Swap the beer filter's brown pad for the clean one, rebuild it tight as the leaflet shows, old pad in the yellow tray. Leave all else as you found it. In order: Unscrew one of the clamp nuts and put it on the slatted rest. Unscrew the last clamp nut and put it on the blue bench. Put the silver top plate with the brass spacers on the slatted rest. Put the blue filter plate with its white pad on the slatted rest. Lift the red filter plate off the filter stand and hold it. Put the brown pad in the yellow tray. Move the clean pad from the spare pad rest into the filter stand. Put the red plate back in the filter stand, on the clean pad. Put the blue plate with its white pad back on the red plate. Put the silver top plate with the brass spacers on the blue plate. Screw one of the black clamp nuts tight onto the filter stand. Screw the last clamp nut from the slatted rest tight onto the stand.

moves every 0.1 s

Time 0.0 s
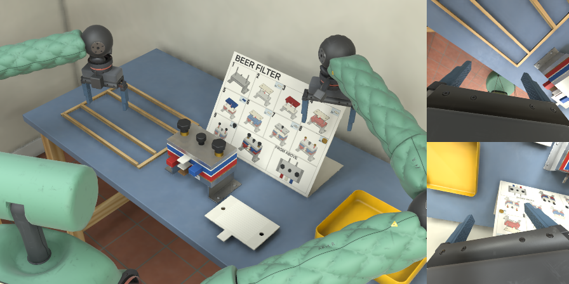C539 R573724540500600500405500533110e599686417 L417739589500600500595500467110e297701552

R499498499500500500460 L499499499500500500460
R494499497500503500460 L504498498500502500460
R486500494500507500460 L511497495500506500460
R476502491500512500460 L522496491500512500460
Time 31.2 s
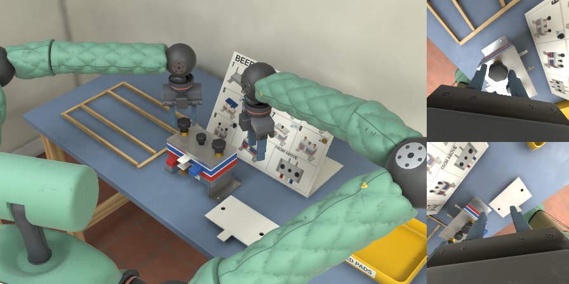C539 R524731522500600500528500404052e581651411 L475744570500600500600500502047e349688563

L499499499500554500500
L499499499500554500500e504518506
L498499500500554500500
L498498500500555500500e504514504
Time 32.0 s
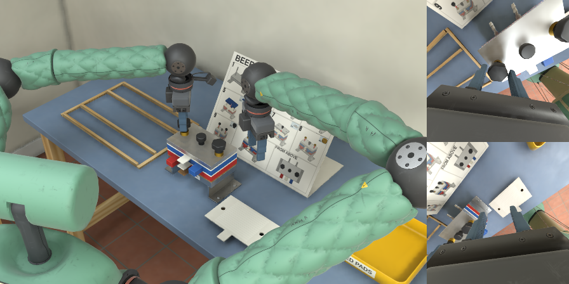C539 R525731522500600500528500404052e581651411 L475744570500600500489500401047e349700566

L499498499500554500500e505512503
L498499499500555500500
L499498499501555500500e505513503
L499499499500554500500
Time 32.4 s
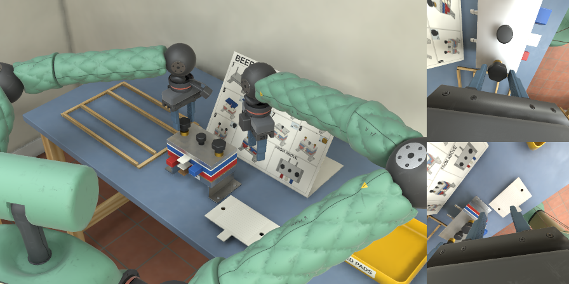C539 R524731522500600500528500404052e581651411 L475744570500600500421500439047e350704567

L499499499500555500500e506513503
L499499500500555500500
L498499499500554500500e504510502
L498499499500554500500
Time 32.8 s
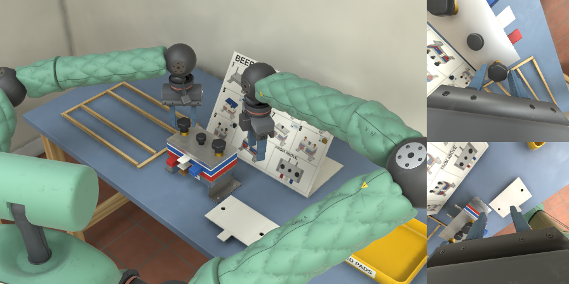C539 R525731522500600500528500404052e581651411 L475744570500600500401500515047e351708568

L499498499500555499500
L499499499500554499500e504511502
L499499500500552500500
L499498500500536500500
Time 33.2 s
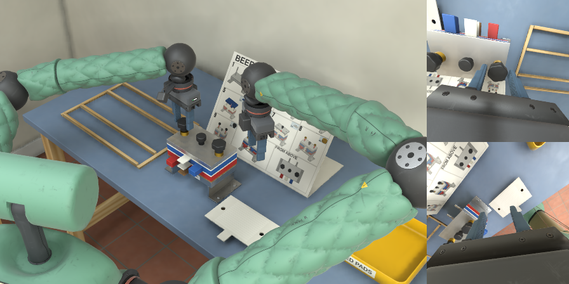C539 R524731522500600500528500404052e581651411 L475744570500600500440500580047e351712569

L499499499500516500500
hold
hold
L499498499500500500482
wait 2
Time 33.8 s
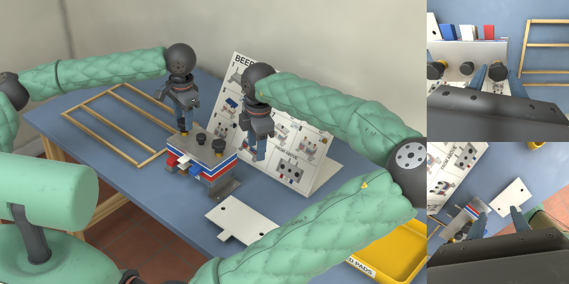C539 R524731522500600500528500404052e581651411 L475744570500600500445500584047e352713569

hold
L499499499500498499500
L499499499500481500500
L499499499500460500500e503497500
